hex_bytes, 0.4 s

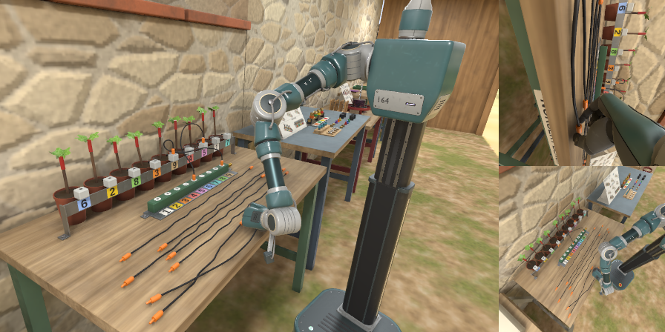R 62 547 857, 26 60 76, -94 -3 34, 10, tips 13 29 124, 15 65 125, 6 43 74, -10 40 66, -22 39 59. Base. Camera 558, 2 37 93, 100 -6 0

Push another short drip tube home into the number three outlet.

800800800800800800FFF80182A80280D7C5807800800800800800800800800800800800800
